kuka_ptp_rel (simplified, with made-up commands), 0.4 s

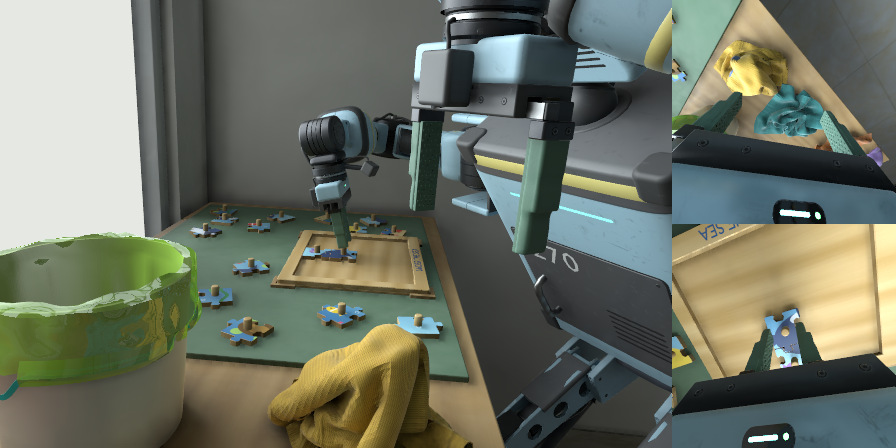R joints 120 93 -77 132 108 -98 75, 320 -387 54, -20 14 -97, 57 82 0, 33. L joints 147 36 -74 93 109 -115 64, 507 187 261, 0 0 -100, 0 100 0, 110. Torso joints 231. Base. Camera 757 473 348, -42 -87 -26, -90 43 4

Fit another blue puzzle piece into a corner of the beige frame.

R: PTP_REL {A1 4.94, A2 2.98, A3 -2.03, A4 -4.58, A5 -3.83, A6 -6.80, A7 -27.84}
L: PTP_REL {A1 0.25, A2 -0.10, A3 0.10, A4 -0.15, A5 0.12, A6 -0.19, A7 0.04}
SET_torso({t1 -1.7})
